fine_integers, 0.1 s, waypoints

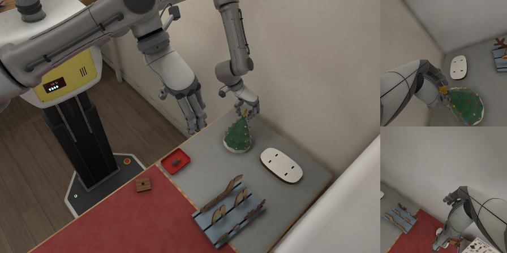R 611 106 650, 0 0 -100, 100 0 0, 104, tips 9 -10 133, 25 112 135, 7 113 135, -11 113 131. L 520 545 212, 0 0 -100, -85 -52 0, 26, tips 15 -30 134, 25 -71 135, 6 -72 135, -11 -71 131. Base. Camera 928 -168 1111, -45 43 -78, 67 74 2
61136,10563,64974,-22213,-22215,51,10370,876,-995,13308,2488,11223,13492,651,11267,13535,-1137,11307,13135,52003,54499,21235,-27393,15378,-66,2553,1519,-2988,13380,2487,-7124,13501,618,-7198,13540,-1114,-7124,13117,0,0,0

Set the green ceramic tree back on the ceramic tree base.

61132,10515,64980,-22212,-22214,18,10370,877,-993,13308,2491,11222,13493,654,11266,13535,-1140,11305,13136,52003,54499,23235,-27420,15338,-85,3070,1469,-2634,13425,2487,-7499,13560,617,-7462,13539,-1113,-7518,13115,-5,-8,-3
